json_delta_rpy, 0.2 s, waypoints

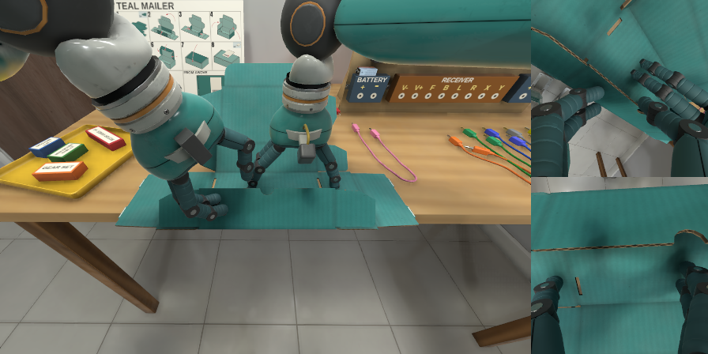R 455 -51 15, 1 0 -100, -1 100 0, 126, tips 0 -78 144, 12 77 145, -12 77 146. L 394 51 61, 26 -30 -92, 62 -68 40, 42, tips 0 31 145, 12 -26 145, -12 -30 147. Base. Head 0 42. Camera 191 0 266, 74 0 -67, 0 -100 0

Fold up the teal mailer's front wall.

{"right": {"position": {"x": -3.2, "y": -1.1, "z": -9.5}, "rotation": {"roll": 0.3, "pitch": 0.4, "yaw": 1.0}, "grip": 0.97, "thumb": {"thumb_x": 0.0, "thumb_y": 6.1, "thumb_z": 2.7}, "index": {"index_x": 0.0, "index_y": -2.8, "index_z": 1.1}, "middle": {"middle_x": 0.0, "middle_y": -2.8, "middle_z": 1.5}}, "left": {"position": {"x": 1.1, "y": 0.7, "z": -2.0}, "rotation": {"roll": -0.1, "pitch": -0.4, "yaw": -0.2}, "grip": 0.31, "thumb": {"thumb_x": 0.0, "thumb_y": 0.5, "thumb_z": 0.0}, "index": {"index_x": 0.0, "index_y": 5.5, "index_z": -1.3}, "middle": {"middle_x": 0.0, "middle_y": 0.3, "middle_z": -0.1}}, "base": {"forward": -0.1, "left": 0.0, "turn_left": 0.0}}
